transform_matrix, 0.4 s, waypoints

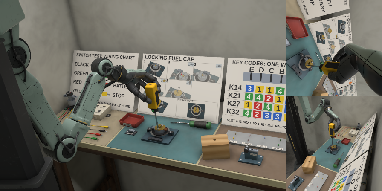R 476 -338 205, -15 -61 -78, 97 -23 -1, 36, tips 20 28 148, 27 83 149, 5 83 150, -16 82 145. Camera -899 -640 949, 86 21 -46, 15 -98 -16
matrix: 0.168 0.974 -0.154 0.476 0.759 -0.227 -0.611 -0.338 -0.629 -0.014 -0.777 0.205; gripper: 0.036; thumb: 0.020 0.028 0.148; index: 0.027 0.083 0.149; middle: 0.005 0.083 0.150; ring: -0.016 0.082 0.145

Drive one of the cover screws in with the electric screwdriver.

matrix: 0.154 0.978 -0.144 0.469 0.761 -0.210 -0.613 -0.348 -0.630 -0.015 -0.777 0.225; gripper: 0.021; thumb: 0.022 0.062 0.137; index: 0.026 0.064 0.144; middle: 0.005 0.074 0.147; ring: -0.016 0.076 0.144
